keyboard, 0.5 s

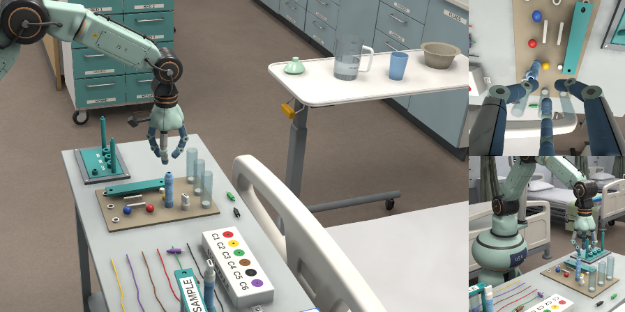R -136 868 1521, 1 100 0, 5 0 100, 29, tips 0 -23 147, 19 11 146, -20 11 146. Base. Camera 1018, 2 49 87, 100 -5 0

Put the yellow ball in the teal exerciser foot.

> a2 f10 s6 e19
